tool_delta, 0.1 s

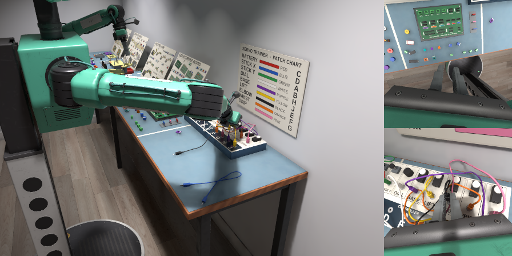R 195 580 1203, 43 71 56, 79 0 -61, 10. L -345 325 1557, 21 97 -13, 12 -16 -98, 19. Base. Camera 669, 0 44 90, 100 0 0

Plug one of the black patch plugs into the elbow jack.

R500500500500500500490 L500500500 B500500500
